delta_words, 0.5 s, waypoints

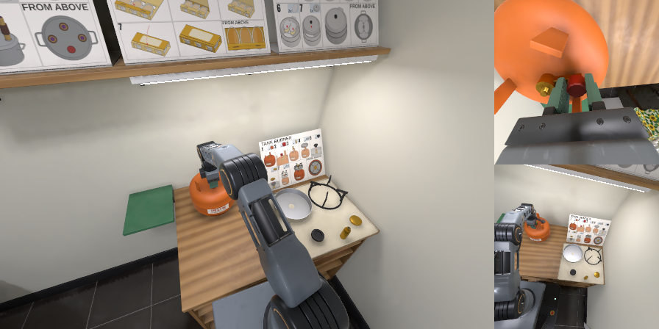R -163 637 598, -1 100 1, 37 1 -93, 29. Base. Camera 842, 0 66 75, 100 0 0

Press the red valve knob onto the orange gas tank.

R right 1 down 6 close 12 B500500500
